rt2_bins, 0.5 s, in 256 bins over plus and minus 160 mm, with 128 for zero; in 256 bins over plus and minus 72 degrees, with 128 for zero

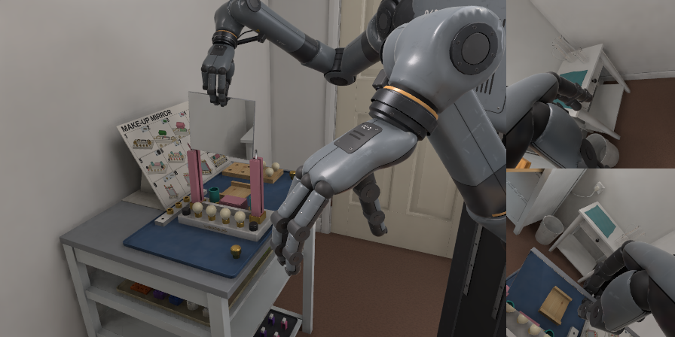R 451 -406 1148, 9 -4 -100, 54 84 1, 0, tips 17 37 123, 24 54 124, 6 53 124, -14 43 57. L 453 203 1114, 0 0 -100, -100 0 0, 96, tips 17 13 122, 29 -106 123, 6 -107 125, -18 -107 121. Camera 627 522 1346, -24 -89 -38, -96 28 -4

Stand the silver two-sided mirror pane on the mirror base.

0 122 127 128 128 128 127 255 128 128 128 128 128 128 128 128 128 128 128 128 128 128 128 128 128 128 0 128 128 128 128 128 128 128 128 128 128 128 128
